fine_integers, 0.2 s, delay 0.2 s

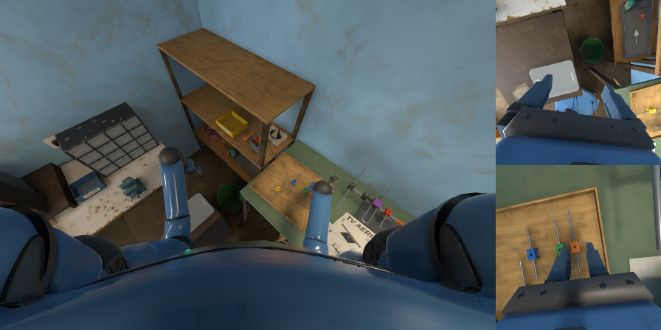R 425 -388 102, 30 -29 -91, -70 -72 1, 32. L 476 274 238, 17 2 -98, 32 -95 3, 94. Base. Camera 98 -1 955, 51 -1 -86, -3 -100 0
42452,-38772,10160,27046,-10947,5879,3168,47649,27351,23772,30806,5190,2755,9400,0,0,0

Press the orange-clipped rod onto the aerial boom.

42653,-37390,7902,27108,-10948,5895,3169,47675,27316,23762,30804,5189,2754,9400,3,1,0
